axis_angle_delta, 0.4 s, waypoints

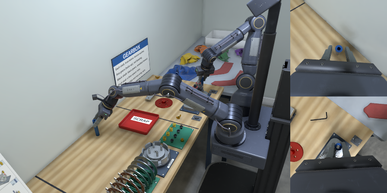R 335 -195 121, 27 -31 -91, -76 -65 0, 21. L 727 450 92, 50 43 -75, 65 -76 0, 43. Base. Camera -96 1165 860, 47 -71 -52, -86 -51 -9

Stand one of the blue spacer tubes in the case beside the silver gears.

right position: 0.0 0.0 -0.3; rotation: 0.48 0.78 0.40 0.1; gripper: 5.4
left position: 0.0 0.0 0.0; gripper: 0.3
base: 0.0 0.0 0.0
